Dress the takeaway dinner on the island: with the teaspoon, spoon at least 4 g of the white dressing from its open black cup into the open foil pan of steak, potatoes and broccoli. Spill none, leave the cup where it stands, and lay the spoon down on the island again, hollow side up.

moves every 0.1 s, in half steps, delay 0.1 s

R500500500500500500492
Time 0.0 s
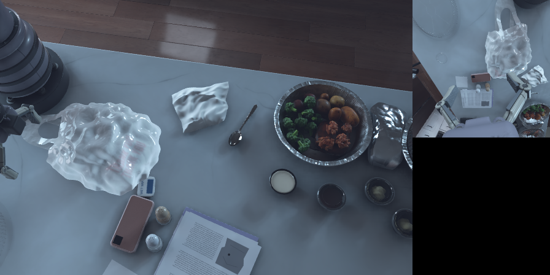C564 R418645315500600499518501598092

R507504504500498500500
R520508511500494500484
R540516522500486503500
R564526535500478503487
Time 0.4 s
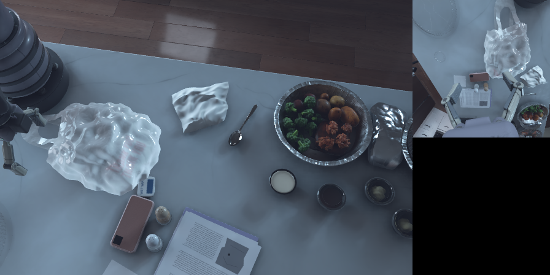C564 R421646317500600499515501599077

R582534545500472503500
R592538549500468503487
R596540550500466503500
R598540552501466504487
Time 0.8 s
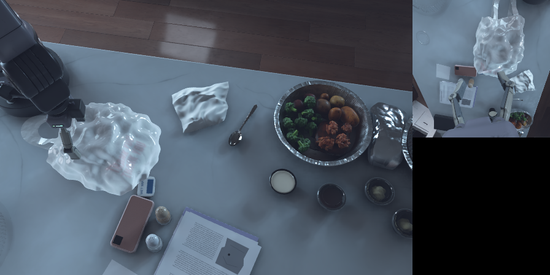C564 R439654326497600499493501600062

R596540553500466503500
R596540553500468503487
R599544553500468503500
R598548552500466503500
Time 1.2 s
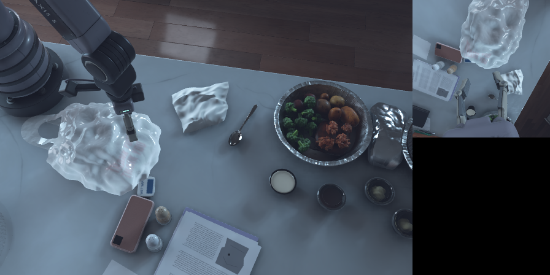C564 R461663337494600498469500595045

R592550549499468501500
R591554548497470503500
R592560549497468503500
R589560549499468501500
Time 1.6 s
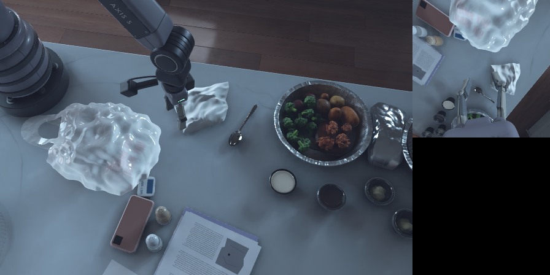C564 R481674348492600495448500585043

R588560548499470501500
R588560548499470501500
R585560545499472501500
R578556541499474501500
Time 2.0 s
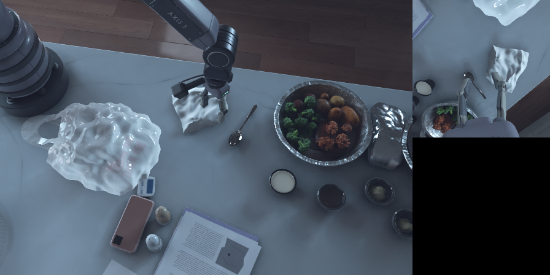C564 R500687358492599492430500571043

R567552535499478501500
R555546529497480500500
R545540525497484500500
R543538522500486500500
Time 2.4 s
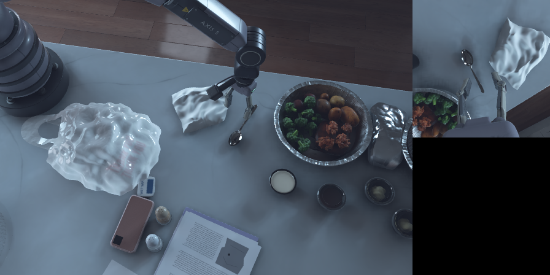C564 R514697365492599489419500559043

R534530517500490500500
R520520511499492499500
R511510506
R504504501
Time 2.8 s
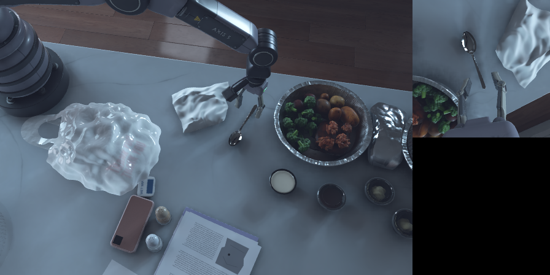C564 R520703368493599488415500553043

hold
hold
R500500500500500500483
R500504497
R501510496501498501500
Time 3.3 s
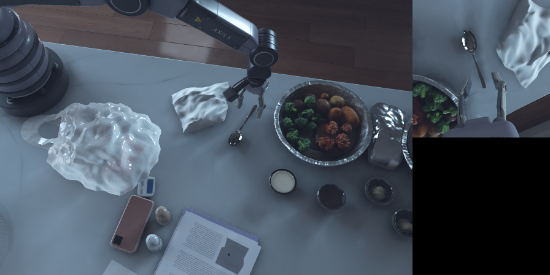C564 R520703368493599488415500553043

R501518493
R500522492
R500520494500498500500
R500516497
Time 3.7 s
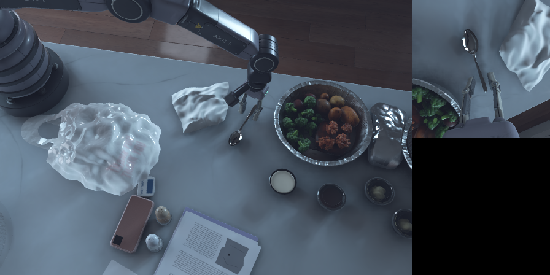C564 R520706367492599489415499552027

R500510500
R500506500
R500504500
hold
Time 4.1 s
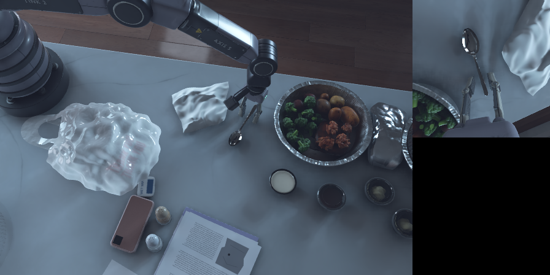C564 R520709366493599489414500551026

hold
R500500500500500500481
hold
hold
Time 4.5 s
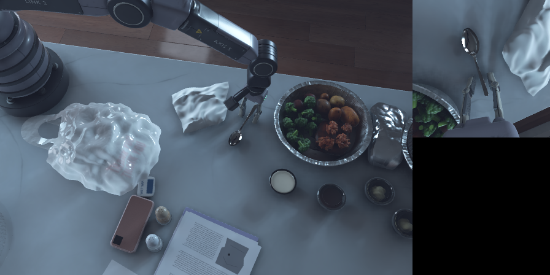C564 R520709366493599489414500551023

hold
hold
R500500500500500500497
hold
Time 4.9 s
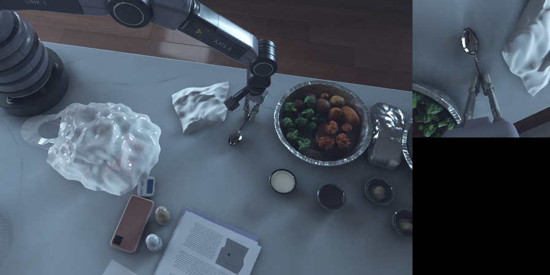C564 R520709366493599489414500551007

hold
hold
hold
R500496500
R499490499
